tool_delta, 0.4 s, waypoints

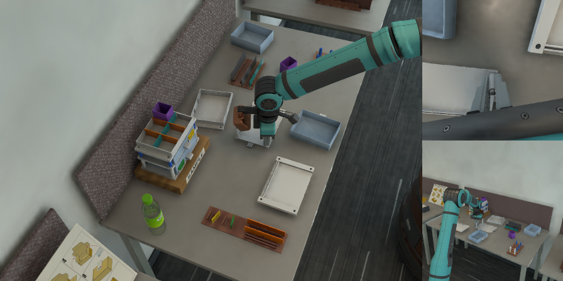R 96 1185 924, -1 100 0, -8 0 -100, 10. Camera 1860, -6 78 62, 100 8 0

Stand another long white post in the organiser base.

R499500503501501500518
